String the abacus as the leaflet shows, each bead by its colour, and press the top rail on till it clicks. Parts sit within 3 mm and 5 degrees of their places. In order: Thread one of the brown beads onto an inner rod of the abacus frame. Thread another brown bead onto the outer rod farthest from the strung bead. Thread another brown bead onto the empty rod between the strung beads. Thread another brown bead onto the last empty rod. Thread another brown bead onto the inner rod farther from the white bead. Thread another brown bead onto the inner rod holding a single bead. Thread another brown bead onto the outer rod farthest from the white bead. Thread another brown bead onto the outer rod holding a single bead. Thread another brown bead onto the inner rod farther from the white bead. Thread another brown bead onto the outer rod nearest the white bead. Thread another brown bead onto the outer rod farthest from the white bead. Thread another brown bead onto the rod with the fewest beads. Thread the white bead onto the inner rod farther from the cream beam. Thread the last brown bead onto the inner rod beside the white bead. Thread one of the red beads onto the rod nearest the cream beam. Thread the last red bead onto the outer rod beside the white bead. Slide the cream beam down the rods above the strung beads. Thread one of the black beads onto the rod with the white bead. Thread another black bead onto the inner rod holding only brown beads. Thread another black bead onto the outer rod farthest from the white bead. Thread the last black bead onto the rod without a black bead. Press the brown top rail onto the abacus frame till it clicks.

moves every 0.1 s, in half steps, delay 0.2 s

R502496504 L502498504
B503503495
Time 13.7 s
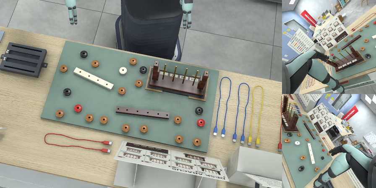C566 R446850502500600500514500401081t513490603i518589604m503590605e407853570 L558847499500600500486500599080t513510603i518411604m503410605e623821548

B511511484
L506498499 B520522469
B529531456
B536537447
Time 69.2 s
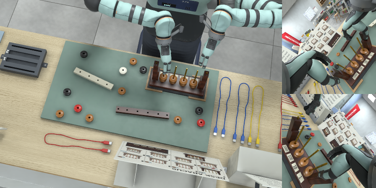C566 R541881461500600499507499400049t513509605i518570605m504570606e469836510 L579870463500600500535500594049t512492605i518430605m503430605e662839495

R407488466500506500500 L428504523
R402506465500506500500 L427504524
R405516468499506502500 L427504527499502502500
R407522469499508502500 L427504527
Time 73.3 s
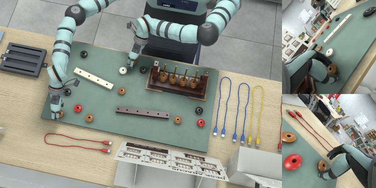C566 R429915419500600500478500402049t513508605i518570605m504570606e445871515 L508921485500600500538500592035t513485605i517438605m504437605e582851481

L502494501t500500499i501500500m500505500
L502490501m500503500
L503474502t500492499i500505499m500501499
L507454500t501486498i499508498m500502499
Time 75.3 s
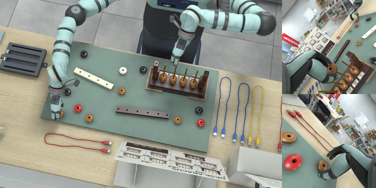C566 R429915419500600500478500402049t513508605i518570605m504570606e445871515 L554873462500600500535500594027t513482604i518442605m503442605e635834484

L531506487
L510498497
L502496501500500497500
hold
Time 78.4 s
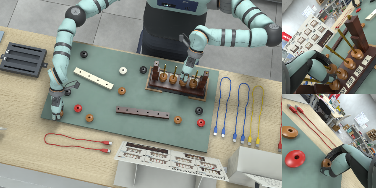C566 R429921419500600500478500402025t513519604i518556605m503558605e445874515 L564898457500600500534500594027t512481604i518442605m503442605e647849480

hold
hold
R507472505 L502498501t501492499i500506499m500503500
R516448509e502472501 L502500501t501500500i500501500m500501500
R545438520 Lt500501500i500499500m500499500
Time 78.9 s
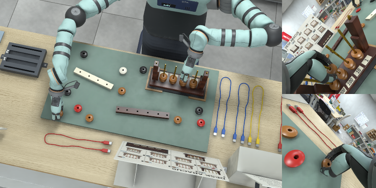C566 R429921419500600500478500402025t513519604i518556605m503558605e445874515 L564898457500600500534500594027t512481604i518442605m503442605e647848480

R574438530 Lt500501500i500498500m500498500
R591444537 L502494504t500501500i500498500m500497500
R597454539 L502488501t500502500i500497500m500497500
R598458538 L502474501t500508500i500491500m500492500
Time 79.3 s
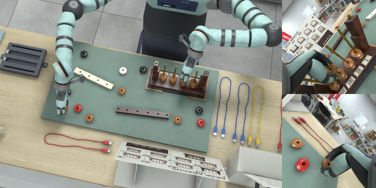C566 R437909422500600500478500402025t513519604i518556605m503558605e442866520 L564898457500600500534500594031t512484605i518440606m503440605e647849480

R598458538501498498500 L502456501i500491500m500491500
R600458539 L502430501t501506500
R600458539e513468495 L501410498t501502500e495482507
R599458540 L498414479500512500500e500484507
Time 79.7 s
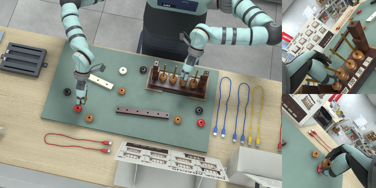C566 R458900430499600499478499402025t513519604i518556605m503558605e440859525 L564893457500600500534500594044t512489605i518432606m503433606e647846481

R600458539t500516496i499492498m501493498 L495432455500524500500e496496499
R601460537 L492462428499528502500
R599460536 L489496411499530502500
R598460538 L487522408499530502500
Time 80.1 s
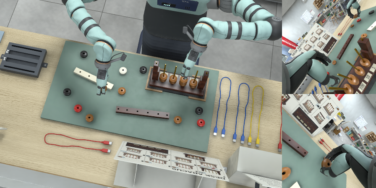C566 R480892438500600499479499402025t513519604i518556605m503558605e443851524 L563875452501600500543500591049t513492605i518430606m503430606e647842483

R600458539 L488540413499530502500
R599458540 L492560428497530500500
R599460540 L493576444497528500500
R599464540 L495584455497528500500
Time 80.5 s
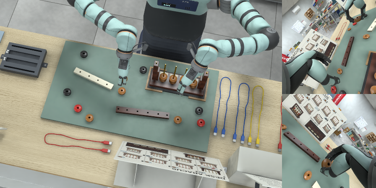C566 R501883446500600500479500402025t513519604i518556605m503558605e451844520 L560879432500600501562499578049t513491605i518430606m503430606e642852477

R599472540 L495590462497530500500
R602480540500498500500 L494594467499530502500
R600486539 L495590469499528502500
R583494534 L496574475497524500500
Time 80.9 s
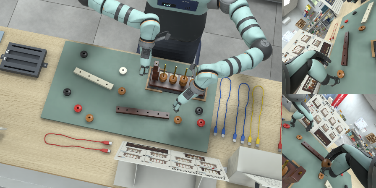C566 R523877454500600500479500402025t512519604i518556605m503558605e463834515 L559897421500600500578500562049t513491605i518430606m503430606e639867472

R560498525 L497552483497516500500
R530498516 L499528492500508500500
R507498507
hold
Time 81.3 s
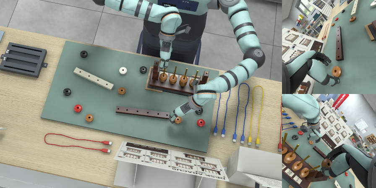C566 R542875461499600500479500402025t512519604i518556605m503558605e477828512 L558914414500600500588500547049t513491605i518430606m503430606e635879470

hold
hold
R500496503
hold
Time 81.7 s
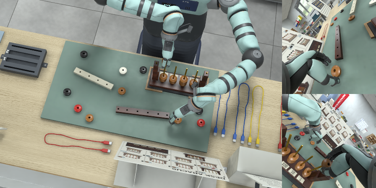C566 R543876462500600500480500402025t512519604i518556605m503558605e477828512 L558915414500600500589500546049t513491605i518430606m503430606e635880470

R498496503 L498494503
hold
hold
hold
R500506500 L499512502t500497500i500502500m501503500
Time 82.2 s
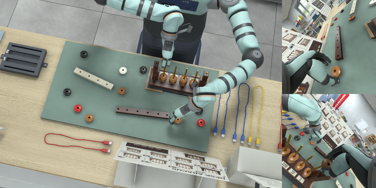C566 R543875462500600500480500402025t512519604i518556605m503558605e477827512 L558915414500600500589500547049t513491605i518430606m503430606e635879470

R501514498 L499526502t500495500i500504500m501505500
R502520501 L499524502t500495500i500504500m500505500
R500526503 L499514502t500495500i500505500m500506500
R499536504 L500506503t500496500i500505500m500506500
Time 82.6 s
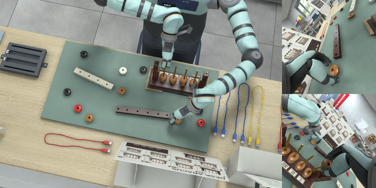C566 R543878461500600500479500402025t512519604i518556605m503558605e477828511 L557919414500600500589500547043t513488605i518432606m504433606e635881470

R498546503t502516496m501492497 Lt500496500i500506500m500506500
R499558502 Lt500496500i500506500m500506500
R499562502 Lt500496500i500506500m500506500
R500550503 Lt500495500i500507500m500506500
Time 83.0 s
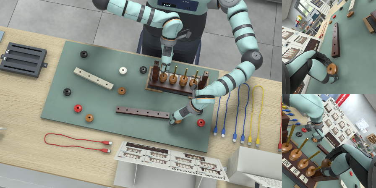C566 R543888461500600500479500402025t513519604i518556605m503558605e477831509 L558921414500600500589500547032t513484605i518439606m503440606e635883470

R500532503 Lt500496499i499503499m500501499
R500514503 Lt501490498i499506498m500502498
Lt501483496i499509497m500504498
Lt501483496i500511497m500505498
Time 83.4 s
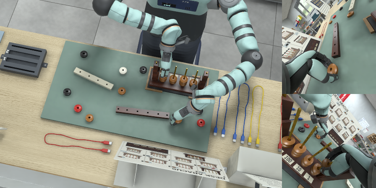C566 R543898461500600500480500402025t513519604i518556605m504558605e477836505 L557921414500600500589500547028t513483605i518442606m503443606e635883470

Lt501482496i500512497m500506499
hold
hold
Lm501506498
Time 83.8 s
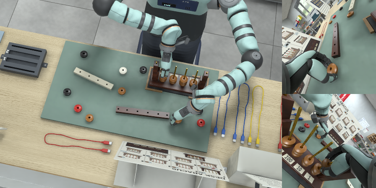C566 R543898461500600500480500402025t513519604i518556605m504558605e477837505 L558921414500600500589500547026t512481605i518442605m503444605e635883470

hold
R498498503
hold
R499496502
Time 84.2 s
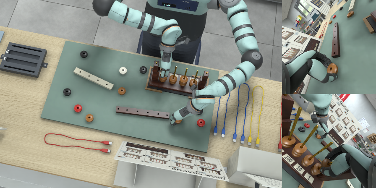C566 R543898461500600500480500402025t513519604i518556605m504558605e477837505 L558921414500600500589500547025t513481605i519442606m503444606e635883470

hold
Rt500508498i499496499m500496499 L499490504
R499500502t499500500i500499500m500499500 L499478504
Rt500499500i500501500m500501500 L501466506
Rt500499500i500502500m500502500 L503458510498498499500
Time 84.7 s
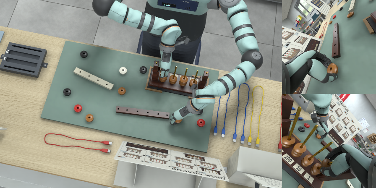C566 R543898461500600500480500402026t513519604i518556605m503558605e477837505 L557920414500600500589500547025t513481605i519442606m504444606e635882470

R500494503t500499500i500503500m500503500 L506448516498492499500
R500492503t500498500i500503500m500503500 L509438526500486500500e518458505
R499482504t500492500i500509500m500508500 L513432534502482501500
R499466504t500492500i500510500m500509500 L516430540500478500500
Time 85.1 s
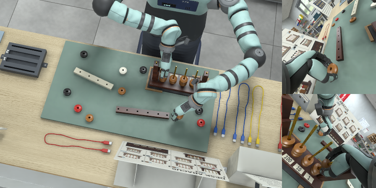C566 R543898461500600500480500402031t513517604i518559605m503561605e477837505 L558910416500600499586500550025t513481605i519442606m504444606e637878470

R500442503i500508500 L516428543500478500500
R499418502i500505500 L518428544501478498500
R484410498500498500500 L520428548501476498500t503483496
R461420492500496500500 L521430554502476501500
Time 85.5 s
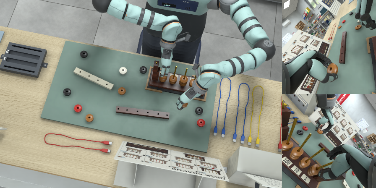C566 R543889461500600500480500402047t513509604i518569605m503570606e477833507 L562895424500600499577501564025t513481605i519442606m504444606e643866473

R437450485500494500500 L522436559502476501500
R418488477500494500500 L524444563501476498500
R414522476500494500500 L526454570501476498500
R420546478500494500500 L527466576501476498500
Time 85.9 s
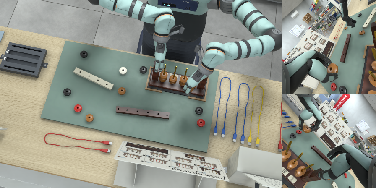C566 R533875458500600500483500401049t513509604i518570605m503570605e470830513 L567881436499600499564501577025t514481605i519442606m504444605e650855479

R429562482500494500500 L528480571503478500500
R438572483499494502500 L526492560503482500500
R443576484499494502500 L517498542501490498500
R444578485500494500500 L506498519501496498500t500483495m500505498
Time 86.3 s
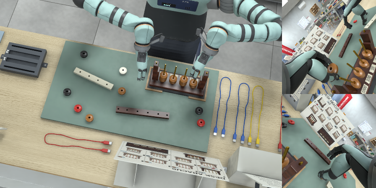C566 R516887453500600500488500401049t513509604i518570605m503570605e456840517 L573875451499600499549501587025t514481605i519442606m504444605e657847486

R444578485500494500500
R444578485500494500500
R449568489498494499500
R461552492498496499500
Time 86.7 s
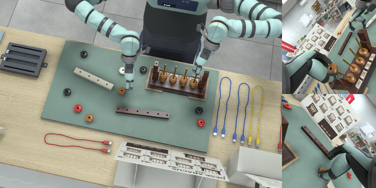C566 R503905449500600500493500400049t513509604i518570605m503570605e447852519 L575876455500600499546500589025t513481604i519442606m503444605e659846489

R476532495500498500500
hold
R499498502
hold
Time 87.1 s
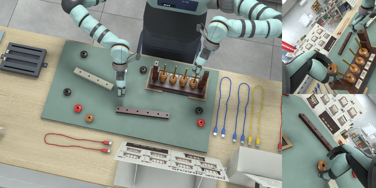C566 R496915447500600500495500400049t513509604i518570605m503570605e442860521 L575876455500600500547500589025t513481604i519442606m503444605e658846489

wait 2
R502512501t500504500i500496500m500497500 L503500500
R502526501t500506500i500494500m500495500 L505504496
R500524503m500495500 L504508498
R500514503t500505500i500495500m500495500 L503510500
